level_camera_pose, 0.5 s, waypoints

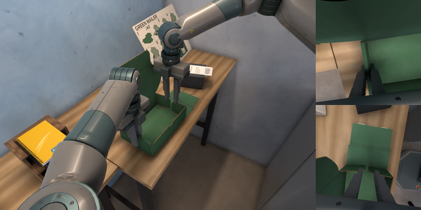R 40 499 588, 2 100 -3, 81 -3 -59, 32. L -93 538 404, 1 100 1, 59 -2 81, 12. Base. Camera 574, -2 67 74, 100 3 0
R510625397502600497581497441032 L477635351501600501559498581012 B500500500

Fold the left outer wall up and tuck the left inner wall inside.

R510627397503600497581496441033 L476637351500600501559500581006
